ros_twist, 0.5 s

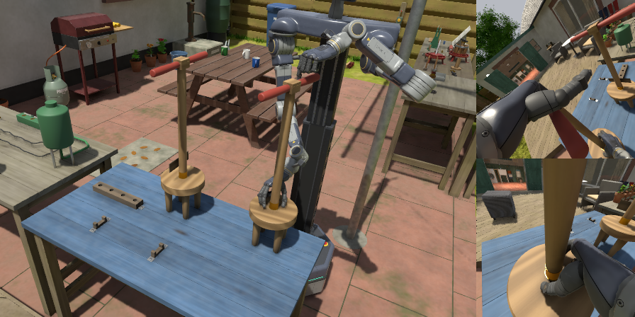R 563 -9 925, 48 26 -84, 57 -82 7, 66, tips 21 9 125, 23 91 126, 8 89 124, -10 41 65, -21 40 59. L 482 7 1436, 24 -20 -95, -73 61 -32, 0, tips 108 -46 67, 21 -55 126, 5 -40 64, -10 -38 59, -21 -38 55. Base. Camera 1722 294 1827, -80 -33 -51, -42 91 7

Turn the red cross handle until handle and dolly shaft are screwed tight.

right_twist: {linear: {x: 0.000, y: 0.001, z: 0.000}, angular: {x: 0.00, y: 0.00, z: 0.00}}
right_gripper: {position: 0.074}
right_thumb: {thumb_x: 0.000, thumb_y: 0.000, thumb_z: 0.000}
right_index: {index_x: 0.000, index_y: 0.000, index_z: 0.000}
right_middle: {middle_x: 0.000, middle_y: 0.000, middle_z: 0.000}
right_ring: {ring_x: 0.000, ring_y: 0.000, ring_z: 0.000}
right_little: {little_x: 0.000, little_y: 0.000, little_z: 0.000}
left_twist: {linear: {x: 0.027, y: 0.222, z: -0.001}, angular: {x: 0.00, y: 0.00, z: 0.00}}
left_gripper: {position: 0.001}
left_thumb: {thumb_x: 0.000, thumb_y: 0.000, thumb_z: 0.000}
left_index: {index_x: 0.000, index_y: 0.000, index_z: 0.000}
left_middle: {middle_x: 0.000, middle_y: 0.000, middle_z: 0.000}
left_ring: {ring_x: 0.000, ring_y: 0.000, ring_z: 0.000}
left_little: {little_x: 0.000, little_y: 0.000, little_z: 0.000}
cmd_vel: {linear: {x: 0.000, y: 0.000}, angular: {z: 0.000}}
